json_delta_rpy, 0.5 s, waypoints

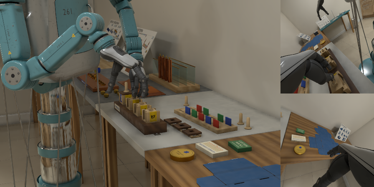R 427 -201 242, 0 0 -100, 100 0 0, 96, tips 15 -12 123, 21 106 124, 4 106 125. L 198 284 105, -5 -14 -99, -76 65 -5, 12, tips 15 -33 124, 21 -60 126, 3 -60 125. Base. Camera 1069 -1372 553, -44 87 -23, 89 45 -3

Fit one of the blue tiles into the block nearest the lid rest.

{"left": {"position": {"x": 5.6, "y": -1.0, "z": 25.3}, "rotation": {"roll": 0.0, "pitch": 0.0, "yaw": 0.5}, "thumb": {"thumb_x": 0.1, "thumb_y": 0.7, "thumb_z": 0.1}, "index": {"index_x": 0.0, "index_y": -0.7, "index_z": 0.0}, "middle": {"middle_x": 1.0, "middle_y": -1.0, "middle_z": 0.0}}}
